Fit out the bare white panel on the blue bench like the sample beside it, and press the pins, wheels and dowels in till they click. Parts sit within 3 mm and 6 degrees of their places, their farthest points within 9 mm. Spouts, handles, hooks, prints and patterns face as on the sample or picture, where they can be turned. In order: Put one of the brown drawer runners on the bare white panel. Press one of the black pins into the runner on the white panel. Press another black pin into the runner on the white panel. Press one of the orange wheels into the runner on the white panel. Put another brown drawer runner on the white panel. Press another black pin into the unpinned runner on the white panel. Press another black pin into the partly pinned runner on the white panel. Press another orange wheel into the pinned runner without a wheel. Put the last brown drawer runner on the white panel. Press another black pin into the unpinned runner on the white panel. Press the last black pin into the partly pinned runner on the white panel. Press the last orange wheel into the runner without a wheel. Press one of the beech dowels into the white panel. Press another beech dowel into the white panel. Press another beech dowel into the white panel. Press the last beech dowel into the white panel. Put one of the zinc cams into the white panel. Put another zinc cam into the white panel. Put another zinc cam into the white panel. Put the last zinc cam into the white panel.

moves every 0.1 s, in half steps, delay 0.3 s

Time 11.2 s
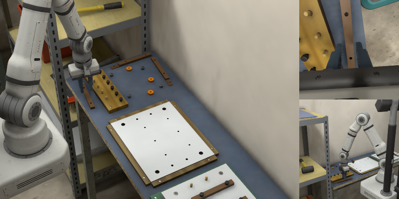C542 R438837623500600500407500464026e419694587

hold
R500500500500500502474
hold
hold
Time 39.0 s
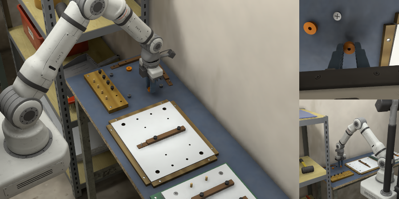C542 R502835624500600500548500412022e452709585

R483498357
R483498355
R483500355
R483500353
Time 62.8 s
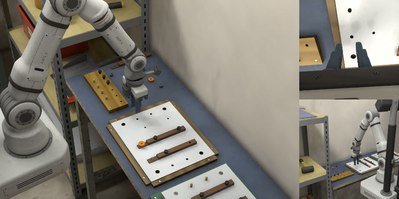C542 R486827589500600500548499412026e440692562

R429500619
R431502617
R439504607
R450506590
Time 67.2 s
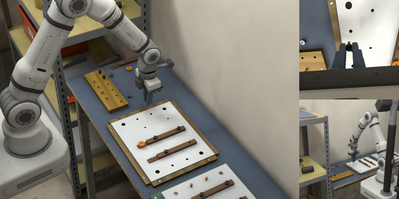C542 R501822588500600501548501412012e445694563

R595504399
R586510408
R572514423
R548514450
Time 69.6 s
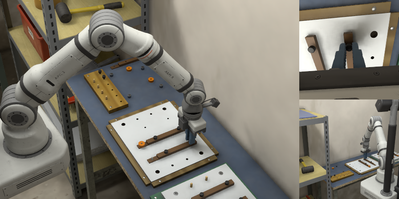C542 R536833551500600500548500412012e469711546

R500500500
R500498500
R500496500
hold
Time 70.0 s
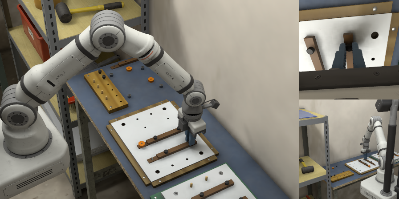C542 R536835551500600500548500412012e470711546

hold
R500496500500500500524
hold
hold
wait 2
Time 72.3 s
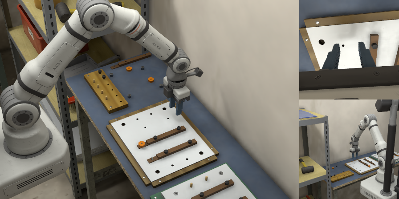C542 R523826587500600500548500412036e459705564

R452500632
R450504632
R454514624
R461528610
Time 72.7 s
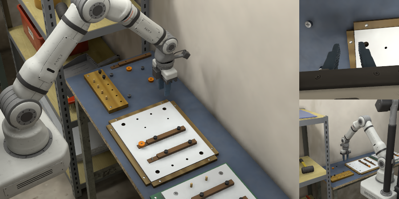C542 R514826613500600500548500412036e454706577

R470536581
R482532547
R493520518
hold
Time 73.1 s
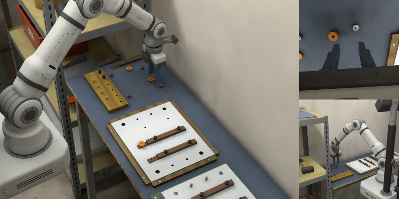C542 R505829638500600500548500412036e451712591

R500502500
hold
hold
R502506500
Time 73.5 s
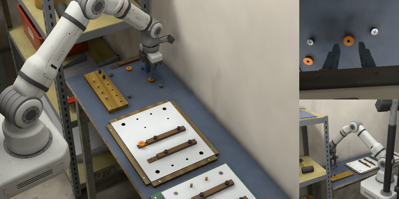C542 R502834645500600500548500412036e451716595

R502514502
R502526504
R502532502
R500530502
R500520500
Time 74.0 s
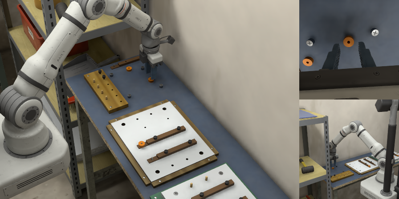C542 R503835645500600500548500412036e452717596

R500510500
hold
hold
R500498500500500500464
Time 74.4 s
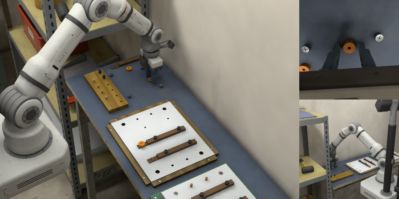C542 R503841645500600500548500412036e453720597

hold
hold
hold
hold
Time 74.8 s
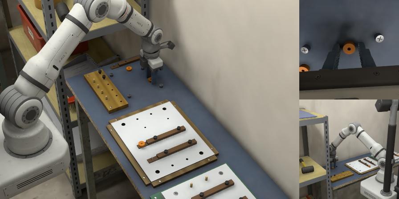C542 R503841645500600500548500412032e453720597

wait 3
R500484500
R500466496
R499442482
R498432462
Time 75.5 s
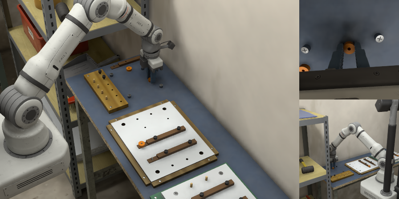C542 R503841645500600500548500412021e453720597

R501446426
R501470392
R500490370
R500496364
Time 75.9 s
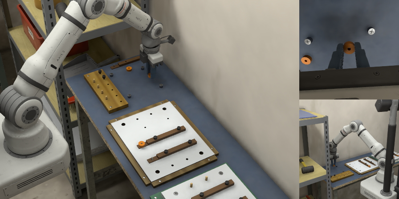C542 R503832642500600500548500412021e450714593

R497500360
R499500360
R499500360
R499500360
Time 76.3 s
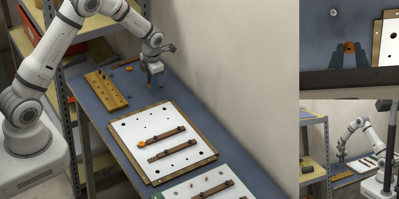C542 R503828618500600501548501412021e449704579

R501500360
R501500360
R501500360
R500498362
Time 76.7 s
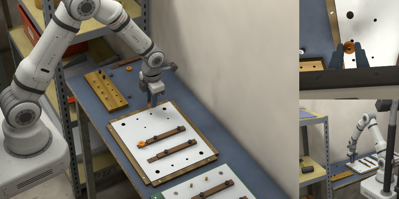C542 R503828590500600501548501412021e449697565

R499500360
R502502362
R502508376
R501512396
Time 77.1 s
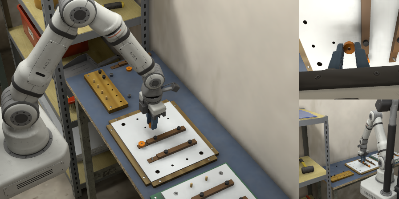C542 R502828562500600501548501412021e448694551

R501512434
R502510466
R501504488
hold
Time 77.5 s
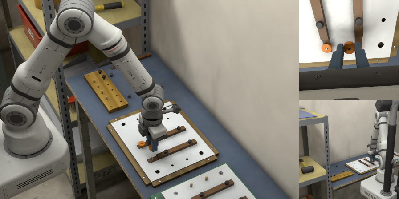C542 R502829537500600501548501412021e449694538

R500500500
hold
hold
R500506502
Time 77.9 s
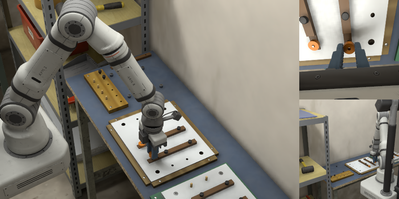C542 R502830532500600500548500412021e450695536

R498512504
R498516504
R500516502
R500516500
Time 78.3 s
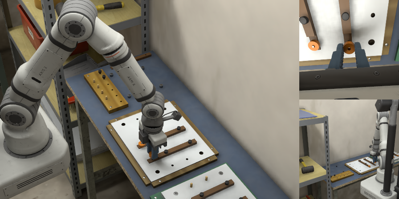C542 R502831532500600500548500412021e451695536

R500514500
R500510500
hold
hold
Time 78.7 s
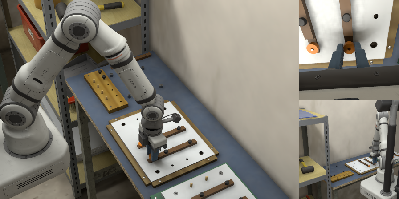C542 R502834533500600500548500412021e453697536

hold
R500504500
R500512500
R500516500
R500518500
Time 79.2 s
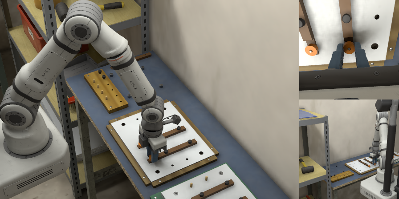C542 R502835533500600500548500412021e454697536

R500522500
R500528500
R500528500
hold
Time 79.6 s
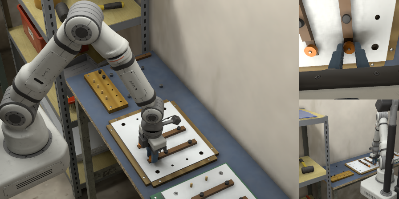C542 R502836533500600500548500412021e455698536

R500514500
R500502500
R500498500
R500496500
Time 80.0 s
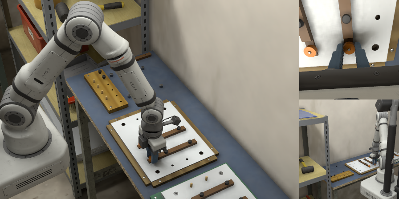C542 R502837533501600500548500412021e455698536

hold
hold
R500500500
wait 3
R500500500500500500515
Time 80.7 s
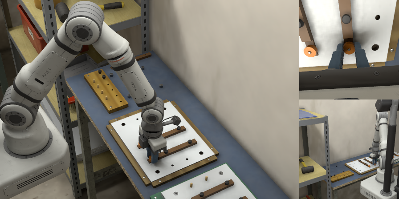C542 R502837533500600500548500412021e455698536

hold
hold
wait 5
R500494500500500500490
R500482500
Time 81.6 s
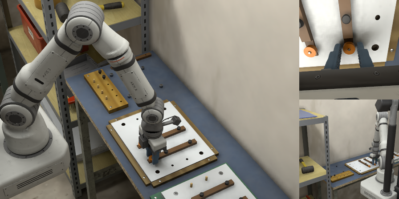C542 R502837533500600500548500412035e455698536

R498466508
R495452524
R492452552
R488468589502500502500
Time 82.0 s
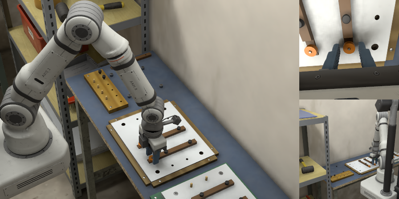C542 R502835533500600500548500412034e454697536

R484486621504500502500
R482496637504500502500
R481498641504500502500
R481500643504500502500
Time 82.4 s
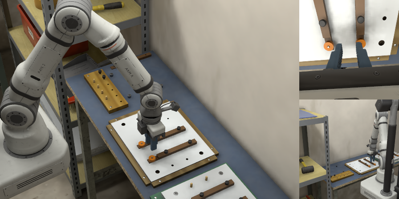C542 R501827543500600500548500412026e447693542

R481500643504500502500
R481500645504500502500
R483500645504500502500
R483502645506500502500
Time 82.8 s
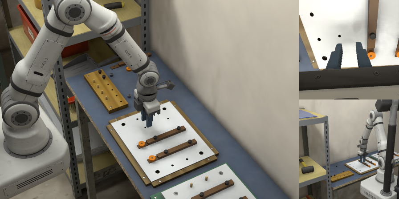C542 R497826571499600502548503412026e445693554

R481502643506500502500
R481502643
R481500645504500504500
R483500647
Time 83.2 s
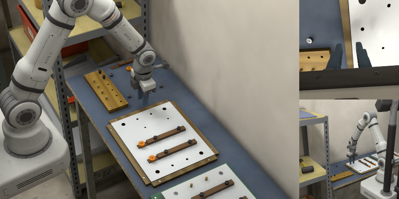C542 R494826600498600504548505412026e444696568

R483500645504500502500
R481502643506500502500
R481502643
R483502645504500502500
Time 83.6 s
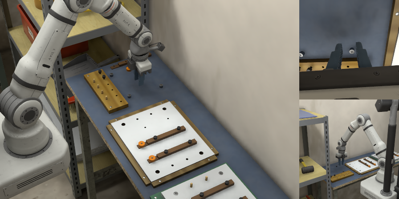C542 R490826629496600506548508412026e443701582

R485502641504500502500
R484508625
R488510597504500502500
R493508560504500500500
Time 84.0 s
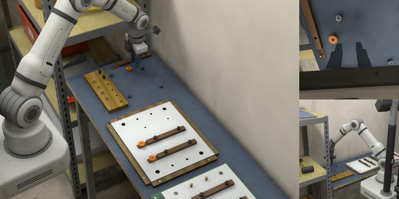C542 R486826657495600509548510413026e442710597

R497504528
R500502508
hold
hold
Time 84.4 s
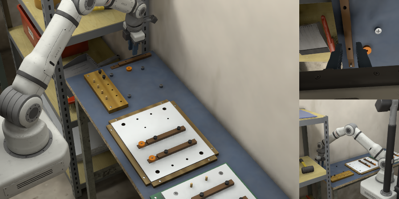C542 R484828678494599510547512413026e442720607

hold
R500510500
R502524502502498502500
R502546502
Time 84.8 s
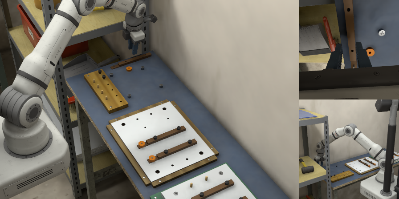C542 R484828679494599511547512413026e442721608

R500556500
R498552498
R500536500
R500518500
